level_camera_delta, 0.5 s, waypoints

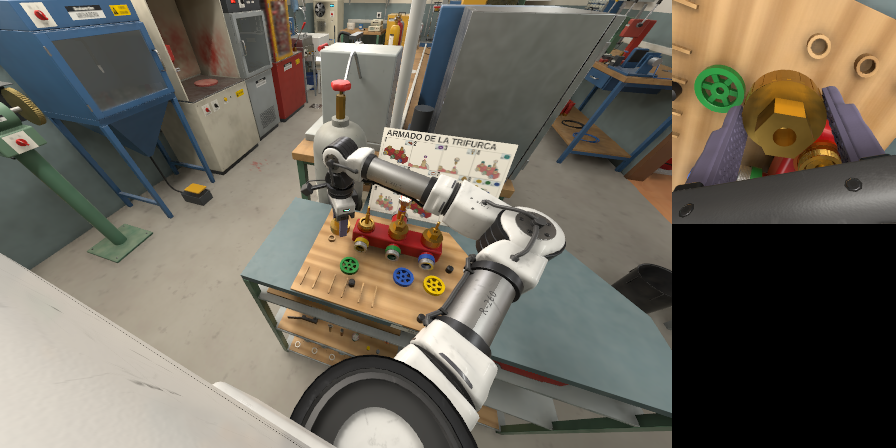R 11 478 457, 0 100 0, -26 0 96, 58. Base. Camera 599, 0 72 69, 100 0 0

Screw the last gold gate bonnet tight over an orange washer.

R546444523499395500494 B500500500
